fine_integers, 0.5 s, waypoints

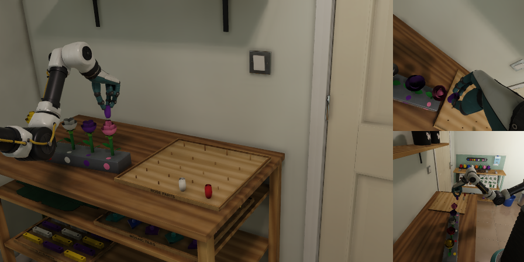R 620 -339 257, 0 0 -100, 91 -42 0, 12, tips 15 33 124, 24 59 126, 7 61 125, -10 42 58, -22 41 53. Base. Camera -713 -872 693, 92 15 -37, 15 -99 -5
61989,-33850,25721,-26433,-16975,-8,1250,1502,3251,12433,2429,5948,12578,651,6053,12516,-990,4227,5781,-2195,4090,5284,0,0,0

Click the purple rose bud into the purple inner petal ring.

67101,-24591,24658,-28285,-13729,28,0,1532,3952,12246,2331,5668,12470,628,5699,12384,-995,4237,5817,-2166,4084,5300,-1,-2,3
